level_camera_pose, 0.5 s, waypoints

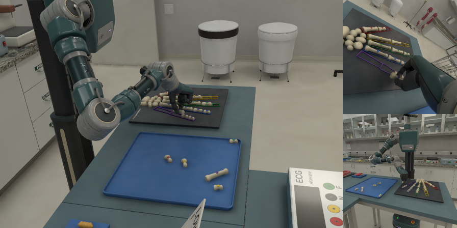R -10 627 1219, -1 100 1, 64 0 77, 1, tips 15 34 124, 16 55 125, 7 45 63, -10 43 56, -22 42 51. Base. Camera 687, -3 47 88, 100 6 0
R498657555499600501564500577001t500500500i500500500m500500500r500500500l500500500 B500500500

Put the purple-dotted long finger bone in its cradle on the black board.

R495659565499600501566500575000t501509497i502491497m500499500
